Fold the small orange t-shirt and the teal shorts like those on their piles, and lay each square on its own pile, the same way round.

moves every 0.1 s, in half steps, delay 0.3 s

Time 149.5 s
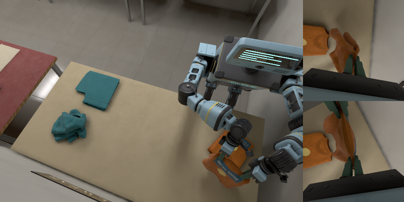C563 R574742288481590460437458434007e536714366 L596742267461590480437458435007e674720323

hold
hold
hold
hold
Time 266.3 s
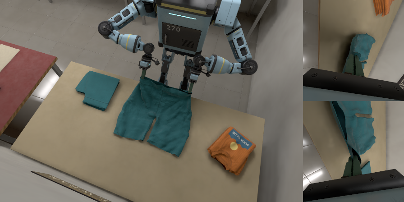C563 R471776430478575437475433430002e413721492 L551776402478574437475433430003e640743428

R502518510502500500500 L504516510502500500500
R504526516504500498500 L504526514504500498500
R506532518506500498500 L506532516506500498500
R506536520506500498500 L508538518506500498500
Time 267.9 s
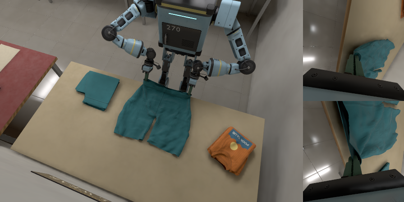C563 R475802443481583447473444422002e419719483 L555801413482583447473444422003e642750436

R500516502e529478467 L502518504502500500500
R500508502e514488484
L500502500
hold
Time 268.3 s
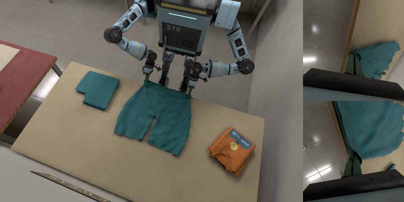C563 R476808444482583448473445421002e428711470 L556808414482584448472445421003e642751438

hold
R500500500500500500510 L500502500500500500510
R500500500500500500506 L500502500500500500506
R500502500
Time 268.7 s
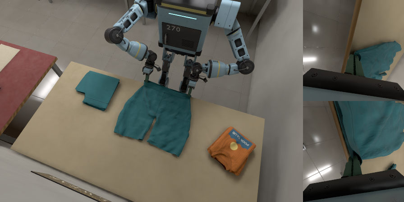C563 R476809444482584448473445421002e430710468 L556808414482584448472445421003e642752438

hold
L500500498
hold
R500500500500500500507 L500500498500500500509
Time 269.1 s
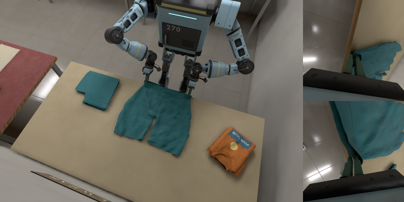C563 R476809444482584448473445421006e430710468 L556809414482584448472445421007e642752438

hold
R500502498500500500513e504494496 L500502500500500500510
Re504494494
L498502498
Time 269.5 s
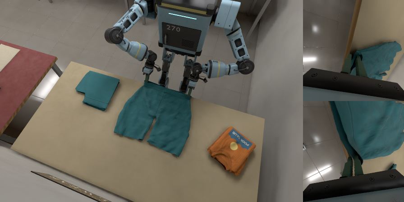C563 R476809444482584448473445421013e430710468 L556809414482584449472445421016e642752438

hold
L500500498
hold
hold
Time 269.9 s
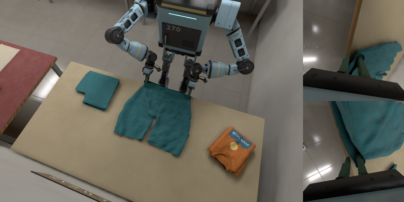C563 R476809444482584448473445421020e431709467 L556809414482584449472446421024e642752438

L500500500
R500498502 L500496502
R502484510e486498510 L504484510
R506468522e472502524 L508468520
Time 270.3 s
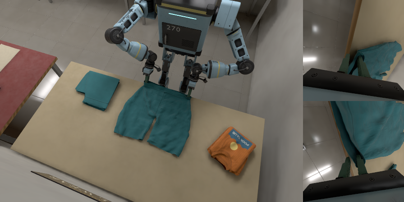C563 R476809444482584448473445421020e431709467 L556809414482584449472445421024e642752438

R513450538e461512539 L513450534
R515440548502500500500e457518549 L517438542500500500503
R509444536504494500500e461506545 L513442536504494500500
R500452516508486502500e465488537 L504452524508486500500
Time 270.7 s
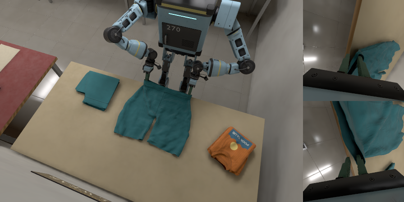C563 R477804447482584448473445421020e428710470 L557804417482584449472445421024e643751438

R490466504512480504500e465476537 L498466516512480502500
R482474498514476504497e463468545 L496474510514476504504
R472474496516474502500e461462555 L494474508516472502500
R464472499518474502497e459460563 L494474510516472502500
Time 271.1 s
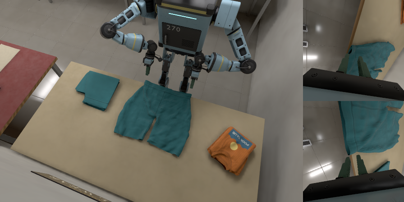C563 R478792454485586451479449417020e419710479 L559792424485586451478449417027e644750437

R456468499516472504500e459466575 L492470508516474502500
R450464497516472504500e461472583 L492464506514474504504
R442464495516474504500e465478587 L490462508516472504500e462498477
R436460495516472504496e473474582 L488460510516472502500e463474457
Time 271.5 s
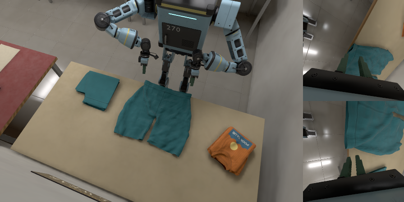C563 R473787453491591459494458409014e411702491 L558787426491590458495458410031e637753435

R430456495516472502500e479474578 L486456508514474502500e467450441
R426456495516474502500e485484572 L488456508516474504504e473440440
R424456497516474504500 L488456510516474504500e473446450
R424454497516474504500 L488454510514476502500e473450460
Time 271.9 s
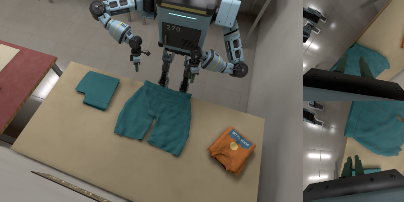C563 R458777452497595469517470406010e404696509 L556777428497595469517470406035e629751430

R424454495516474504500 L488456508514478502500e475454468
R424456495514476504497 L488456508514478502504e478460472
R424456495514478504500 L486456508514478502500e478464476
R422454495514478502493 L486454508514478504500e480462478
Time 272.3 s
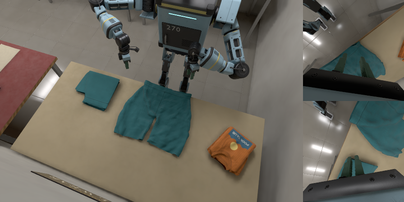C563 R441767451500598480535481408010e401693523 L553767430500598480536481409039e623739419

R422454493514476502500 L486454508512478504500e484458478
R424456495512478504500 L486456508512478502500e486454480
R430458493510480504500 L488458508512480502500e490452482
R438464495510482502500 L490464508510484502503e496454486
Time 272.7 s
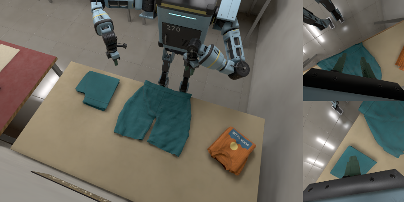C563 R424758450502600491551491414000e401690528 L550757432501600490551491415043e618730413

R454474497508488502500 L492476506508488502500e498464490
R468478497506492502500 L494482502506492502500e500472492
R484492500 L498492502e500488496
R494498500500498502500
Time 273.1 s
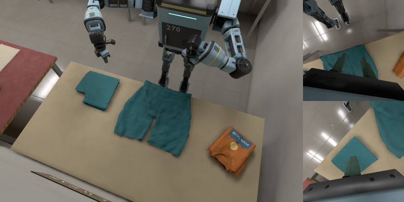C563 R409749449501600498563498422000e402687526 L548749434500600498563498422046e616720409

L500498500
hold
hold
R502500498
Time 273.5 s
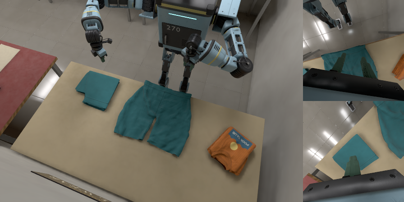C563 R406747449500600500565500424000e402686525 L547747434500600500565500424046e616717408

hold
R500500500
hold
R500502500
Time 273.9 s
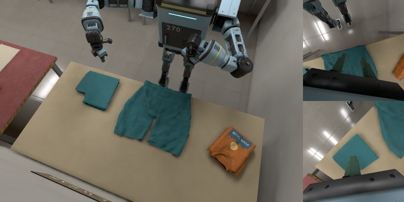C563 R406747448500600500565500424000e402686525 L547747434500600500565500424046e616717408

R500514500502500500500e496524496 L500510500e496514496
R500530500504500498500e490552494 L500526500502498498500e492534488
R500546502e486572494 L500542500504498498500e486554478
R498548500502500500500e486578498 L498546498502500500500e484562474
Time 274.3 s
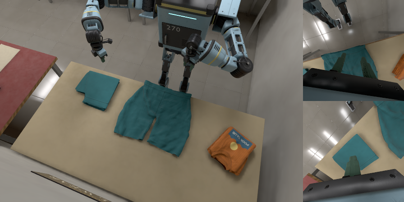C563 R406747448500600500565500424000e402686525 L547747434500600500565500424046e616717408

R500552500e488580498 L500552500e484566476
R500548500e490572502 L500548500e486562480
R500538502e492562502 L500540500e484554482
R500532500e494556500 L500534500e484548482
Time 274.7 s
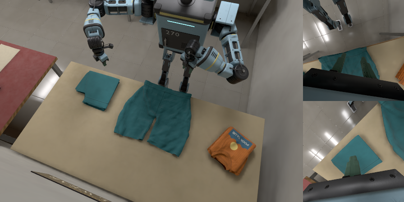C563 R406759449501600503565502424000e399701523 L547758434501600503565502424046e614728405

R500536500498500500500e494556500 L500536500e486548482
R500540500e496558500 L500540500e486548484
R500538500e496556500 L500540500498500500500e488546486
R500534500e496550498 L500536500e488542488
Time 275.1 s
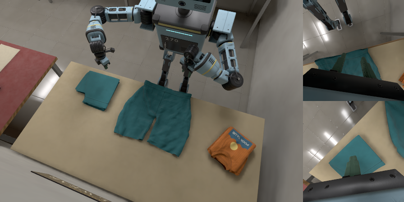C563 R406768449500600503565502424000e397715523 L547767434501600502565501424046e610741401

R500534500e498548500 L500536500e490540488
R500536500498500500500e498550500 L500536500e492540488
R500536500e498552500 L500536500498500500500e492538490
R498534500e498550498 L500536498e494534490
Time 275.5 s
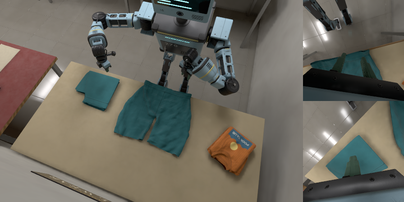C563 R406776449500600502565501424000e397727524 L547775434501600502565501424046e608751398

R500528500e498548498 L500530498e494530488
R500516500e498540496 L500518500e494518490
R500504498498500502500e500522498 L500504500498500500500
hold
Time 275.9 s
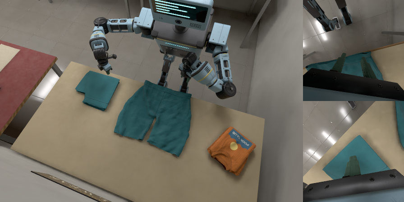C563 R406784449500600501565501424000e396738524 L547783434501600501565500424046e606759395

hold
hold
hold
B501500501
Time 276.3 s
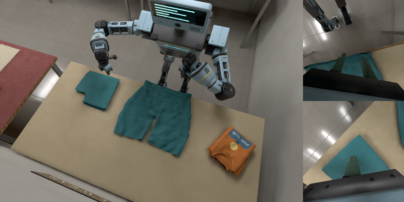C563 R406784448499600500565501424000e396744523 L547784434500600500565499424046e605761394

B502498507
B504494518
B506491529
B509488539
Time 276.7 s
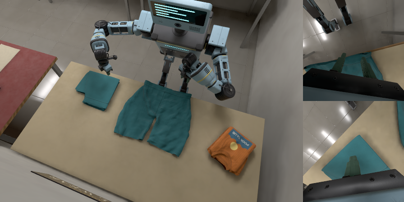C563 R406785448499600500565501424000e396744523 L547784434500600500565500424046e605761394

B512486549
B514483558
B515481564
B516480569
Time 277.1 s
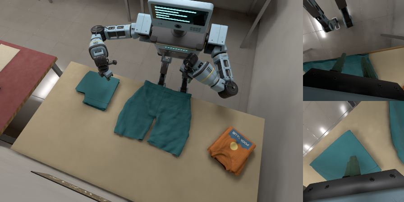C563 R408785433499600500573501431000e391744509 L550784433500600500573500431046e610761398

B518479574
B519478577
B519478577
B518478576
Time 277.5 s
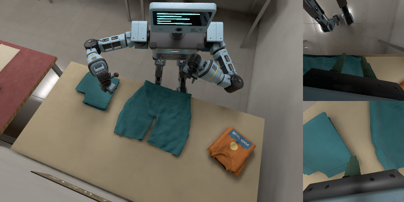C563 R417785403499600500585501447000e385744476 L555784431500600500585500447046e621761409

B517479574
B516480570
B515482564
B514483557
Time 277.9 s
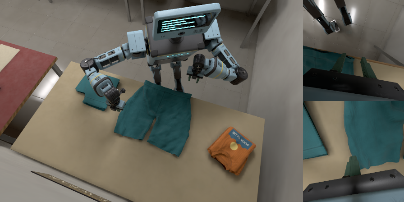C563 R434785371499600500595501469000e386744434 L562785431500600500595500469046e632761424

B512485549
B509488540
B507492529
B504495519
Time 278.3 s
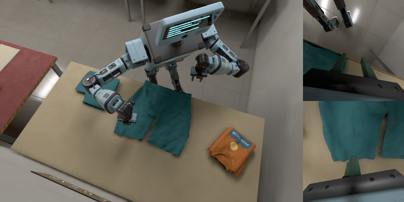C563 R454785348499600500599501487000e395744400 L568785432500600500599500487046e637761440

hold
hold
hold
hold
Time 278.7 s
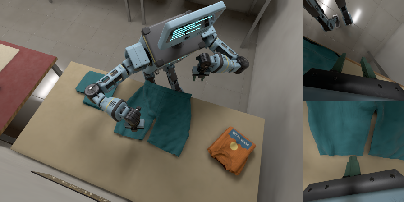C563 R463785340499600500600501495000e402744384 L570785432500600500600500495046e639761447

hold
hold
hold
R484506504500504500500 L494502490500504500500e496494494
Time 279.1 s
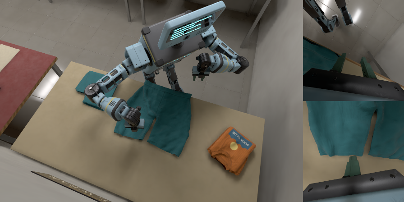C563 R463785341499600500600501495000e402744384 L570785433500600500600500495046e639761447

R466514507500508500500 L486506480500508500500e494488486
R448524511500512500500 L477510468500512500500e490480478
R434530513500514500500 L471514458500516500500e486474472
R428530513500516500500 L471514454500516500500e484472472
R426530515500518498500 L471514456500516502500e482472474
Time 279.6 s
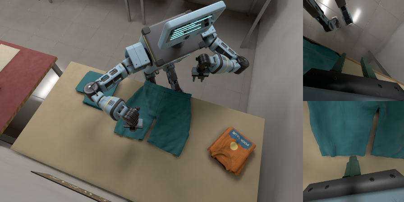C563 R459786341499600500600501492000e399742387 L569785431500600500600500492046e638760446

R426532515500518498500 L471514456500516502500e482470474
R428530515500516500500 L471514456498516500500e480466472
R434528513500514500500 L471512458498516500500e480466474
R442524511500514500500 L475510464500514502500e480470478
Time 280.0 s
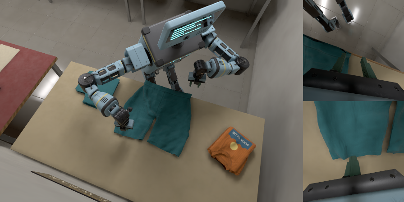C563 R446792344499600500598501482000e391735400 L564788422501600501598499482046e634754440

R456518509500512500500 L482508474500510502500e484482484
R472512506500506500500 L490506482500506500500
R486506502 L496502490498504500500
hold
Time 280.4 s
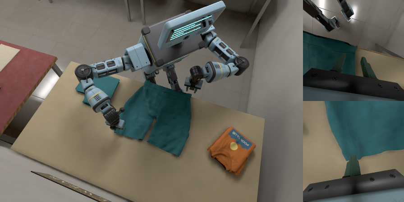C563 R429799348500600500595500469000e387728410 L557791412500600500595500469046e630747434

R500500500 L500500500500500500500
hold
R500504500500502500500
R498520498
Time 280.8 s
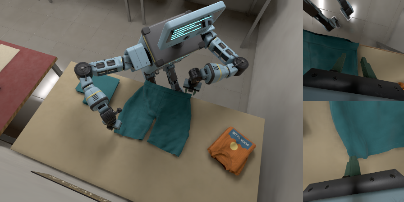C563 R425801348500600500594500466000e386727412 L555792410500600500594500466046e628746433

R496538496
R494546496
R494544496
R498526498
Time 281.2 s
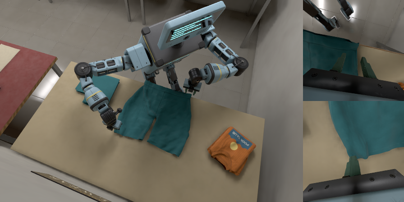C563 R425803348500600500594500465000e386727411 L555792410500600500594500466046e628746433

R500508500
hold
hold
hold
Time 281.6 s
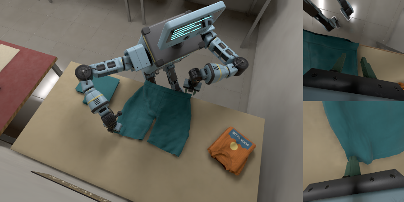C563 R424811348500600500594500465000e387729409 L555792410500600500594500466046e628746433

R500502500
R500504500
R500504500
hold
R500502500
R498504500
